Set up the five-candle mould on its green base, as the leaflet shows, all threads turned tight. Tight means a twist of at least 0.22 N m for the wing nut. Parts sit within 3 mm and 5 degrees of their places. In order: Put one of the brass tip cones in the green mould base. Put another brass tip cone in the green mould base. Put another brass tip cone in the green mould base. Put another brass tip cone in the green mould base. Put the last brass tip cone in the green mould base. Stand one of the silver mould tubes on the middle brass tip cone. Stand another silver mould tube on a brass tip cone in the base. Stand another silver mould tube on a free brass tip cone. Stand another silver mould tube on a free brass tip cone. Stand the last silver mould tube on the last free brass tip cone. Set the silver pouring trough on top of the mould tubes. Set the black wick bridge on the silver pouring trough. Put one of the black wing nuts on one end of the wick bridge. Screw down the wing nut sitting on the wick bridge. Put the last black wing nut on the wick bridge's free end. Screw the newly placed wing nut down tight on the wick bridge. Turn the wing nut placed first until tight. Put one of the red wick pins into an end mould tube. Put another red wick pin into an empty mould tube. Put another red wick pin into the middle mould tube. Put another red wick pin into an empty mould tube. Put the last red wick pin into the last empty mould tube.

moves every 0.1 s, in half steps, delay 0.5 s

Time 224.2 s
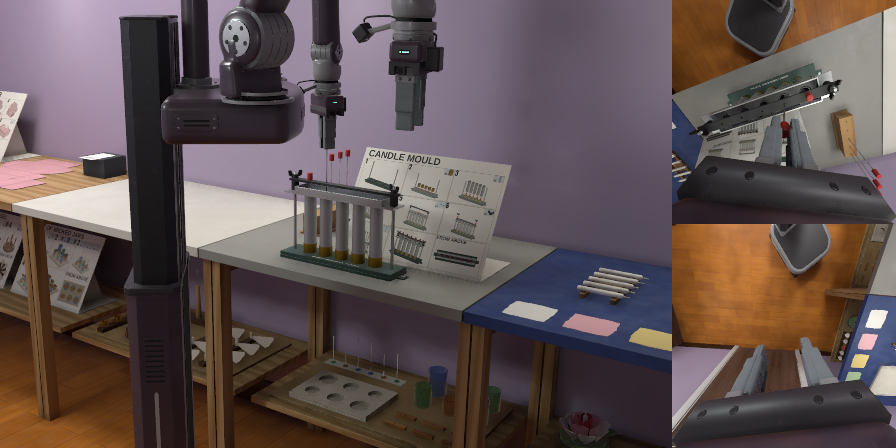C515 R528545571500600500534500594047e488438598 L495589755502600501457500590013e485463745

L498512500
hold
hold
hold
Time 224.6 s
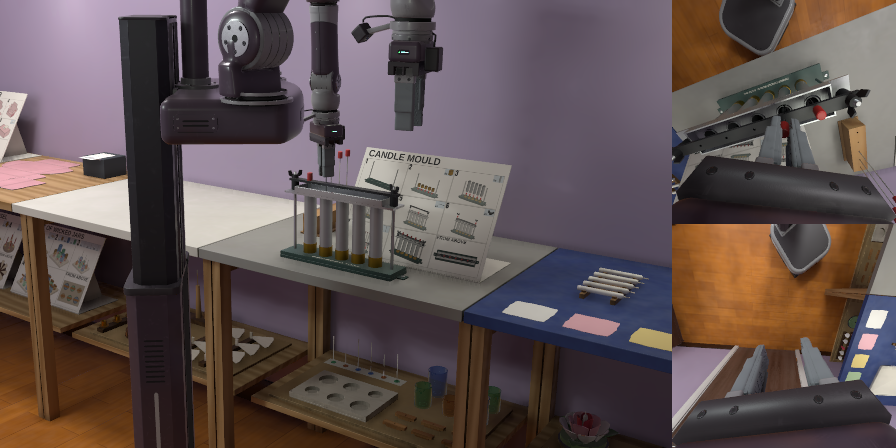C515 R528545570500600500534500594047e488438598 L494604755502600501457500590013e485478745

L500500498500500500514
hold
hold
L498498500
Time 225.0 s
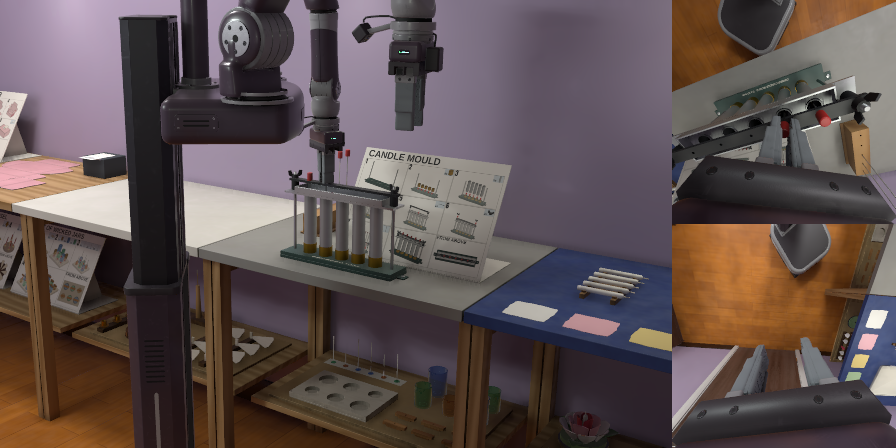C515 R528545570500600500534500594047e488438598 L494607755502600501457500590013e485482745

hold
hold
L498486500
L498470502
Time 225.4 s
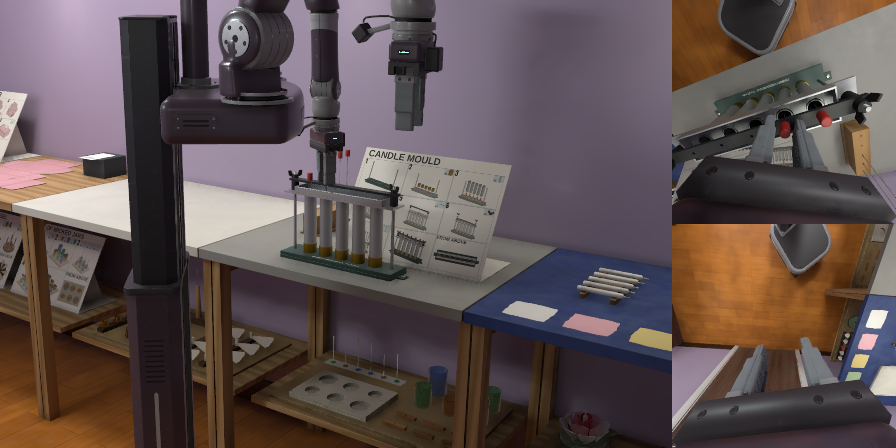C515 R528545570500600500534500594047e488438598 L494607755502600501457500590027e485482745

L499458506
L498454512
L500458540
Re500502500 L501468575498500500500e508470570
Re500502500 L501480603e505482586
L499488619e491498574
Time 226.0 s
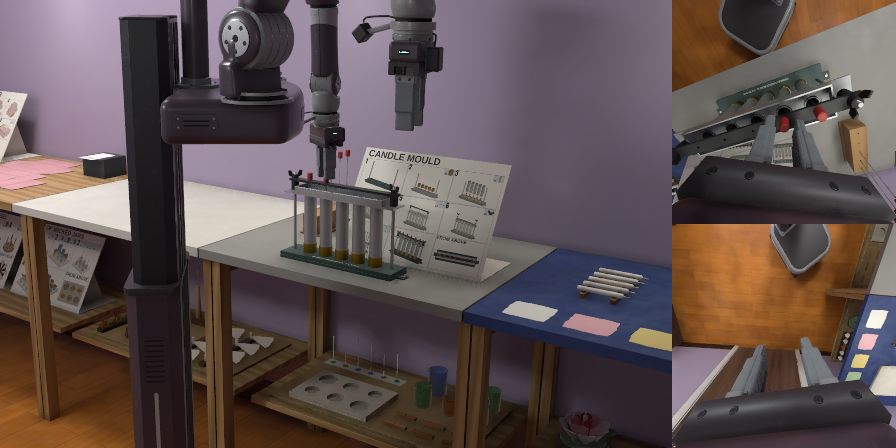C515 R528545570500600500534500594047e488438598 L494603755503600501457500590027e485479745

L500492625500500502500
L498494626
R497500496 L497496620
L500494621502500502500
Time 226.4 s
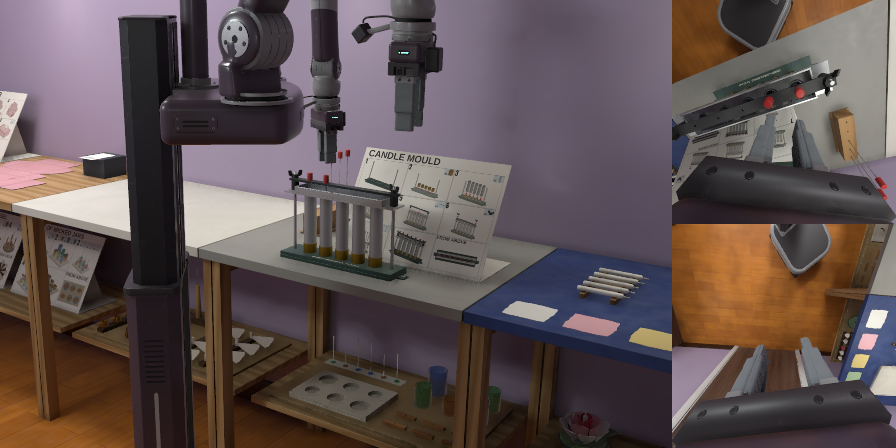C515 R528545570500600500534500594047e488438598 L495595766503600501457501590027e485470752

L500496623
L500500623500500502500
L500504621
L500506613
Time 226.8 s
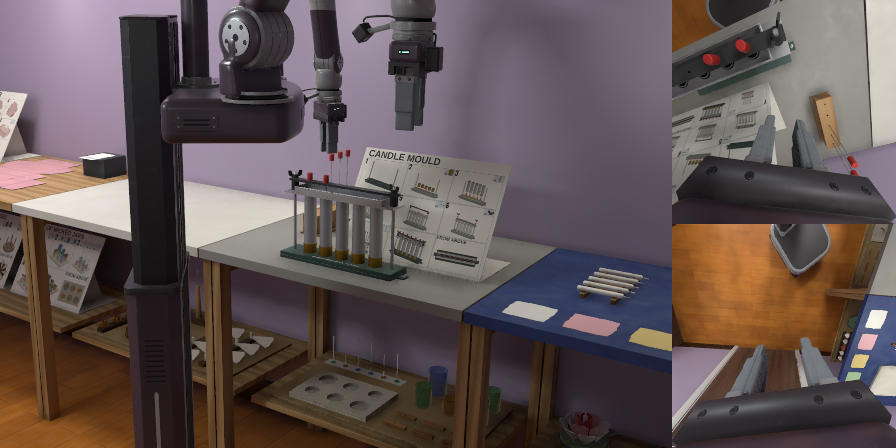C515 R528545571500600500534500594047e488438598 L495594791502600500457501590027e483472765

L502514593
L500518571
L500520542
L501518520
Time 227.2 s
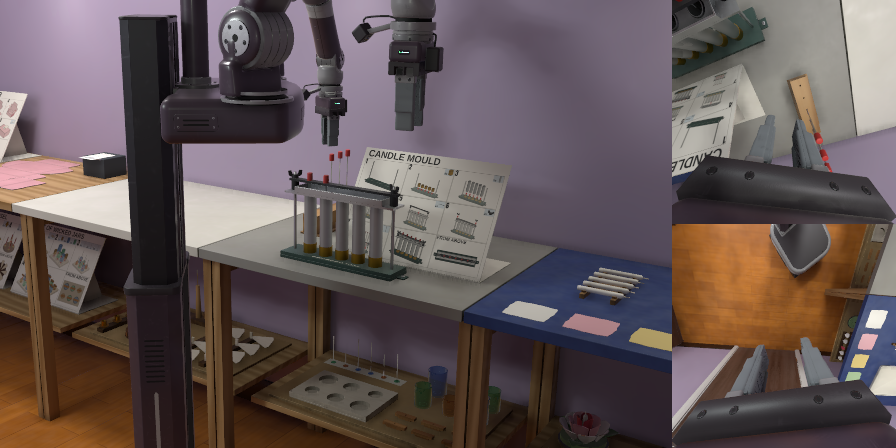C515 R528545571500600500534500594047e488438598 L496593817501600499457501590027e480481774

L501512504
L500502500
hold
hold
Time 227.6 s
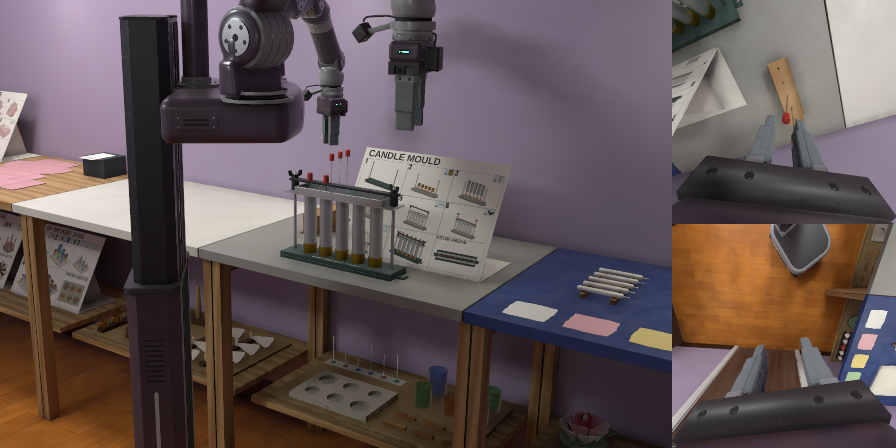C515 R528545571500600500534500594047e488438598 L496596835500600499457501590027e479496782

hold
hold
L499496496
hold
hold
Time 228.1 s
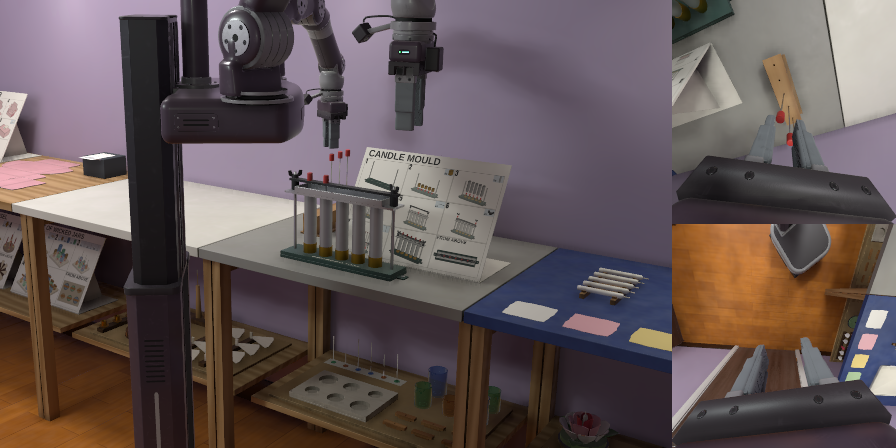C515 R528545571500600500534500594047e488438598 L496599836500600500457500590027e479501783

hold
L499508496500500500510
L499518496
L499532496
L500538498
L500532498
L500520498
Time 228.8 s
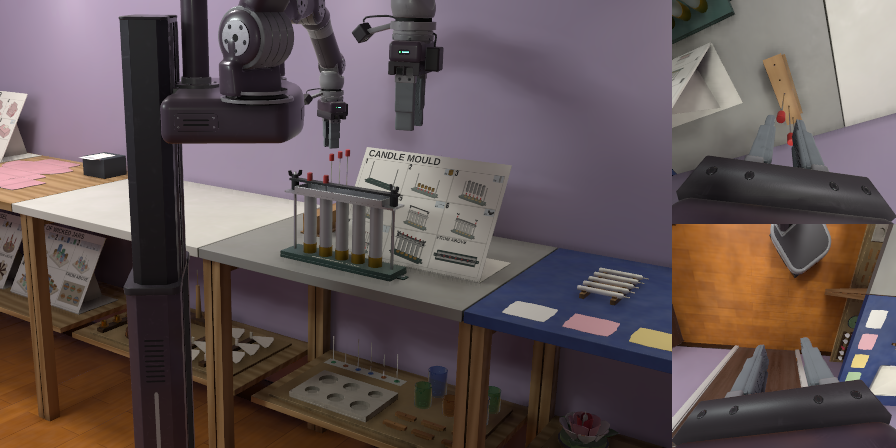C515 R528545571500600500534500594047e488438598 L497599836500600500457500590027e479501783

L500508498
hold
hold
hold
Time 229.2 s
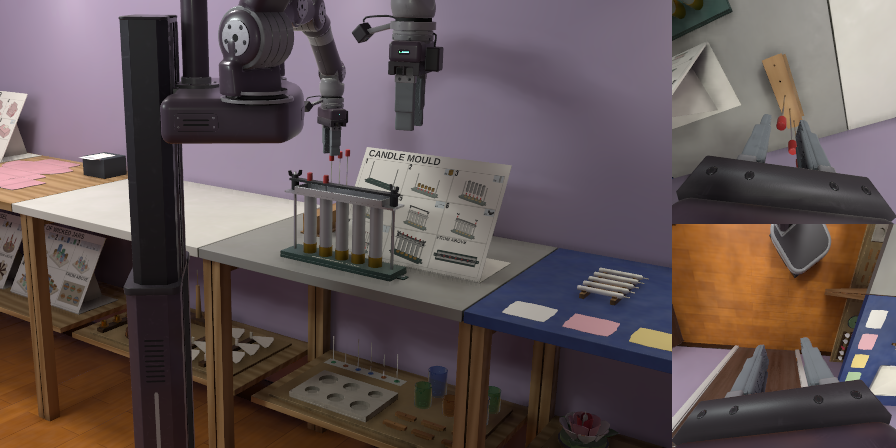C515 R528545571500600500534500594047e488438598 L497605836500600499457501590037e479505784

L498498498500500500464
hold
hold
L500496498
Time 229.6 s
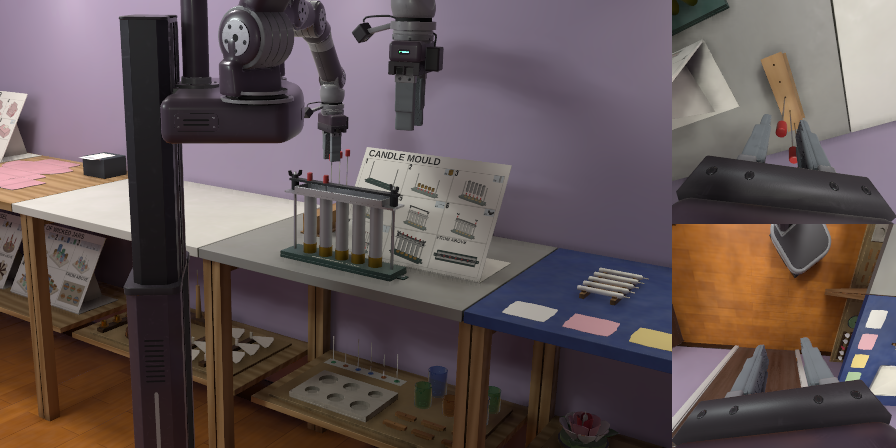C515 R528545571500600500534500594047e488438598 L497608836500600500457500590037e480508784

hold
hold
hold
hold
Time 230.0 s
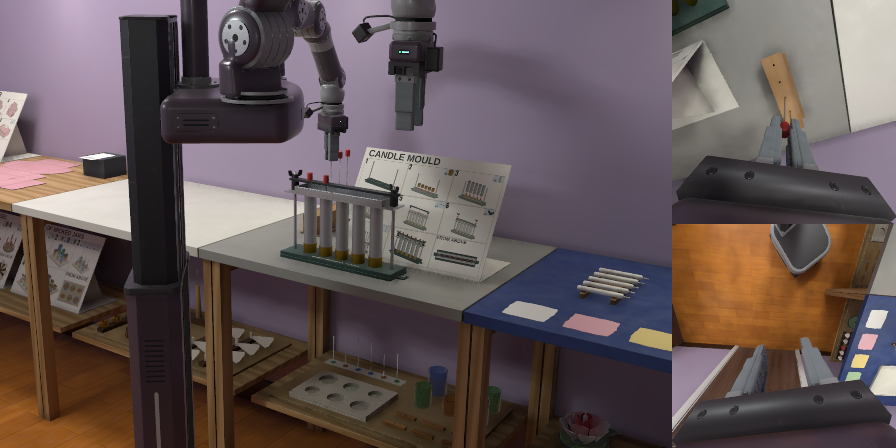C515 R528545571500600500534500594047e488438598 L497608836500600500457500590013e480508784

L497484496
L497466496
L500436498
L499410496
L499388492
L500378484
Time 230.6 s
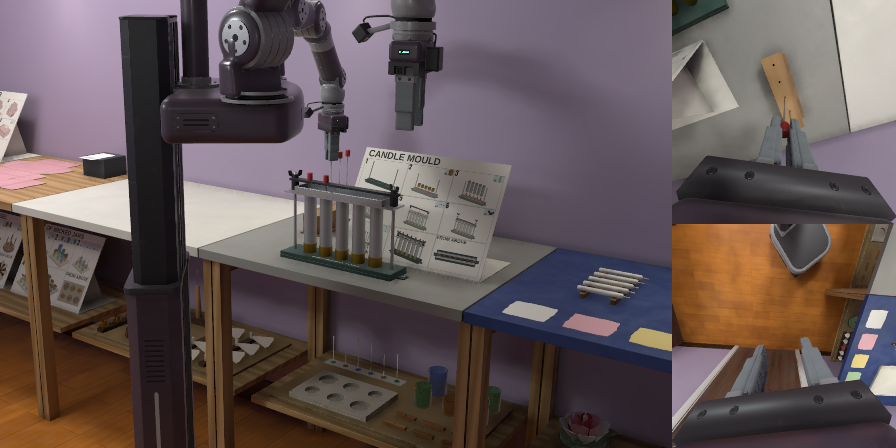C515 R528545571500600500534500594047e488438598 L497608836500600500457500590013e480508784

L501378465
L504386443
L506402418
L508420400
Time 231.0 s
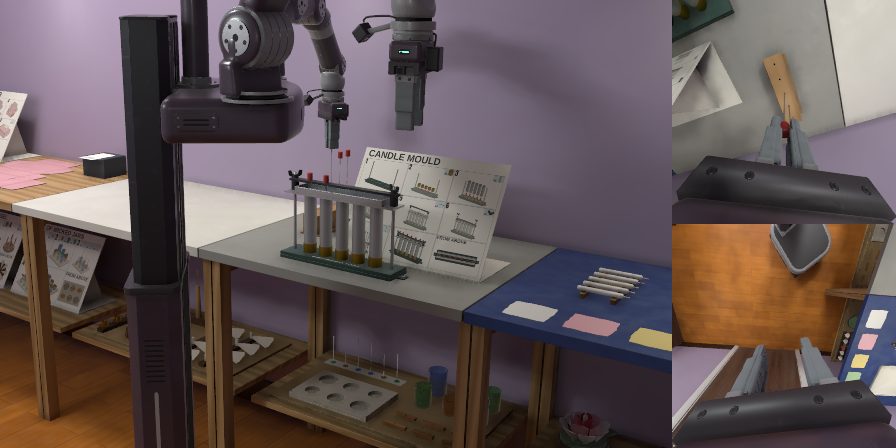C515 R528545571500600500534500594047e488438598 L497597836500600500457500590013e479498782

L509438385498500500500
L511452379
L510464377
L510470375
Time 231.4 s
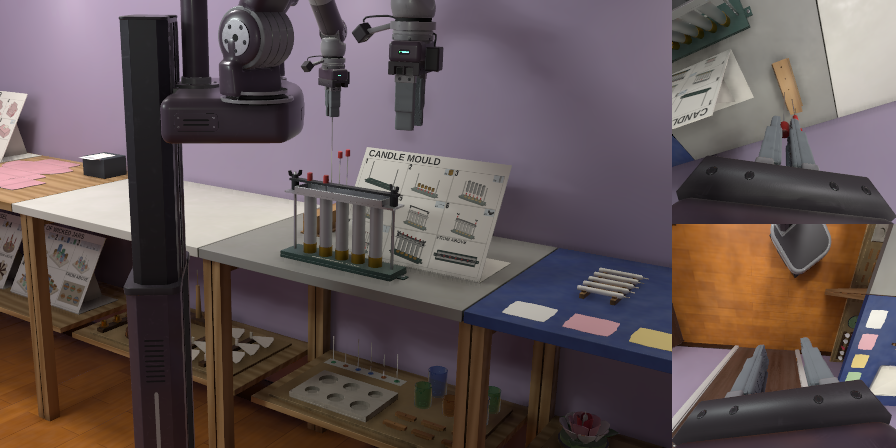C515 R528545571500600500534500594047e488438598 L498570828501600501457500590013e478472771

L510472373
L510474373
L510476373498500498500
L512480373
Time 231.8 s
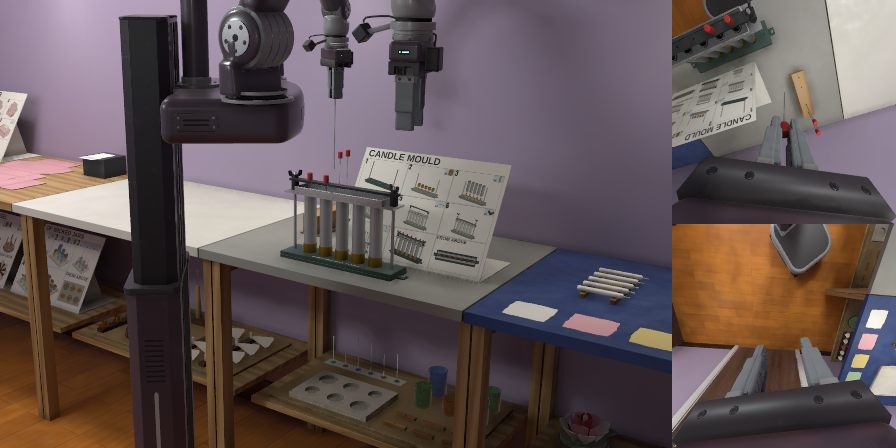C515 R528545571500600500534500594047e488438598 L499560808501600501457499590013e477458759

L510484377
L510490387
L507502408
L504512429
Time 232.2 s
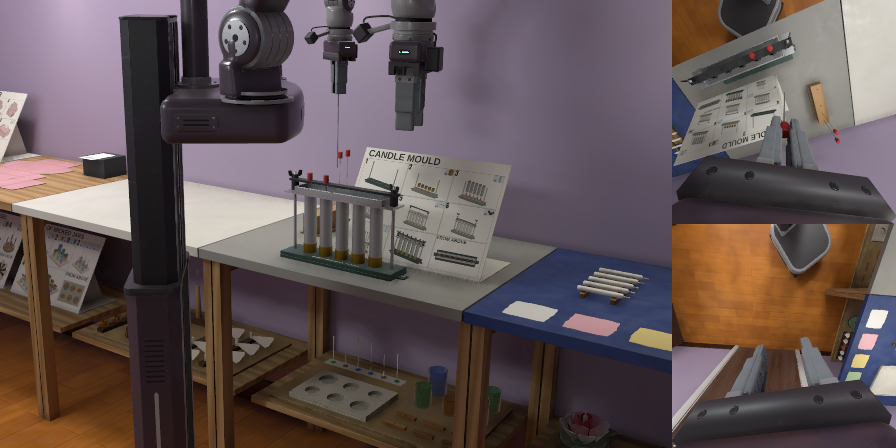C515 R528545570500600500534500594047e488438598 L502554779501600501457499590013e475445737

L502516459
L502516484
L499512496
L498508498
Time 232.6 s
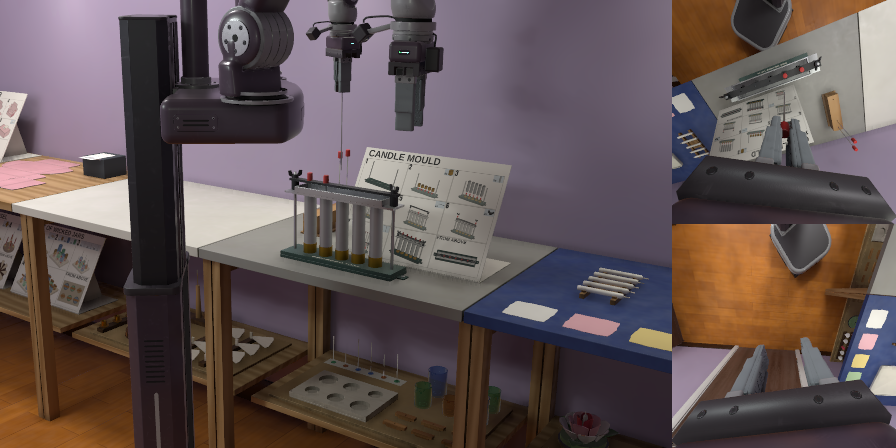C515 R528545570500600500534500594047e488438598 L504551755501600502457499590013e471440723

hold
hold
hold
hold
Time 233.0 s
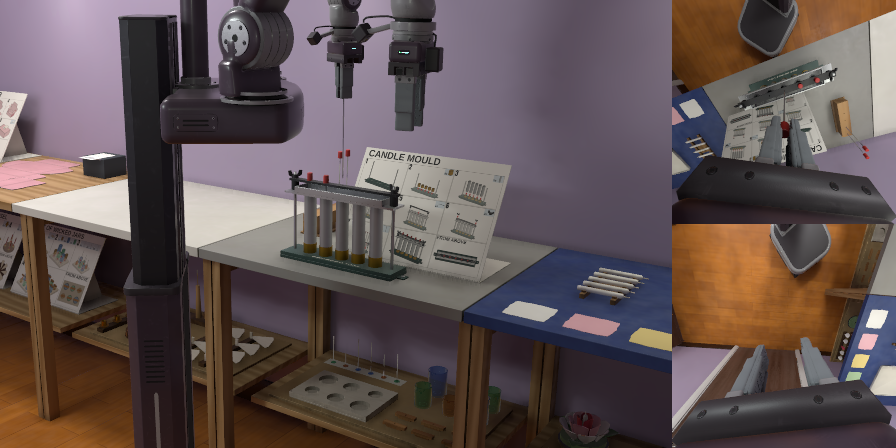C515 R528545570500600500534500594047e488438598 L505554748501600500457500590013e472441722

L500498502
L499500504
hold
hold
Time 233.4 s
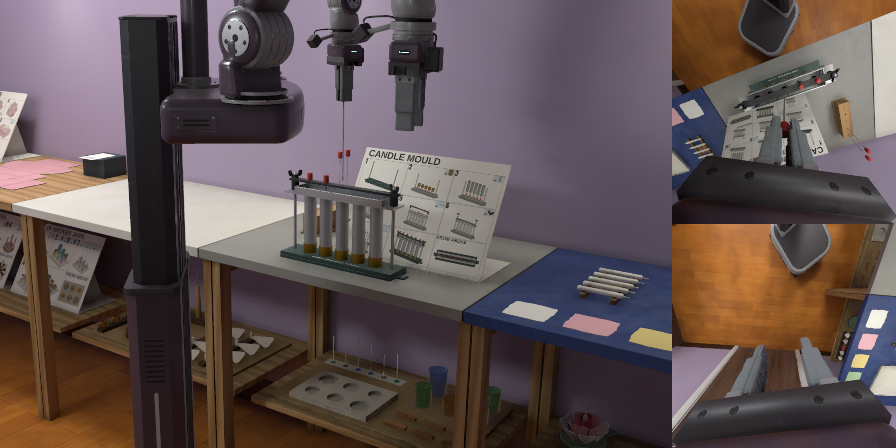C515 R528545570500600500534500594047e488438598 L504555747501600500457501590013e472441723

hold
hold
hold
hold
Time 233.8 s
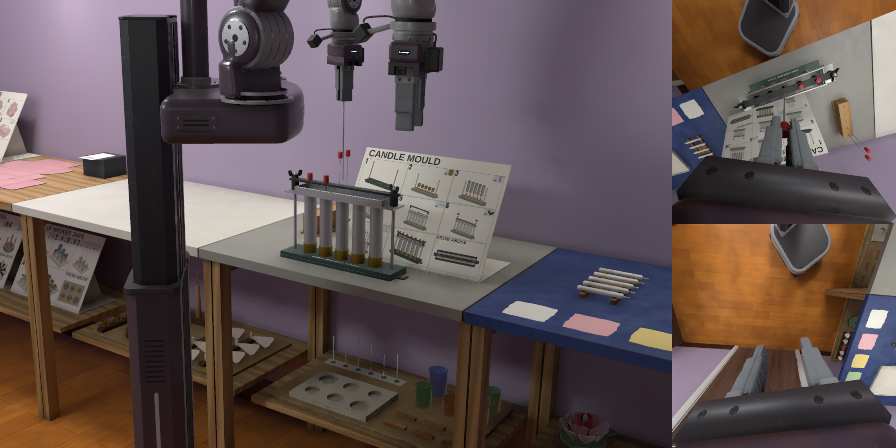C515 R528545570500600500534500594047e488438598 L505555748501600500457501590013e472441723

L498502500
L498506500
L498508500
L498508500
L498508500
L498508500
L498508500
L498508500
